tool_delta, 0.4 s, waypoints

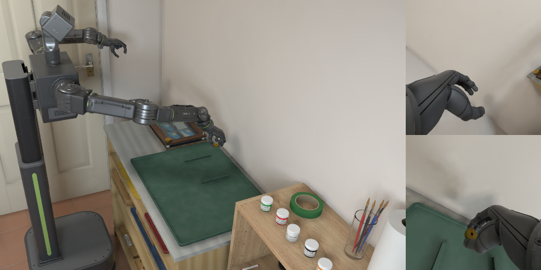R 124 1072 1671, 0 100 0, 99 0 16, 18, tips 13 23 104, 20 53 106, 5 54 105, -8 36 47, -18 35 43. L -412 841 2207, 36 91 22, -78 42 -47, 33, tips 13 -16 104, 20 -62 106, 5 -62 105, -8 -34 56, -18 -33 50. Base. Camera 2000, 3 52 85, 100 -6 0

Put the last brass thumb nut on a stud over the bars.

R625480500500500474485t501511497i499494498m500494498r500500500l500500500 L500500500500500500501t500500500i500500500m500500500r500500500l500500500 B500500500
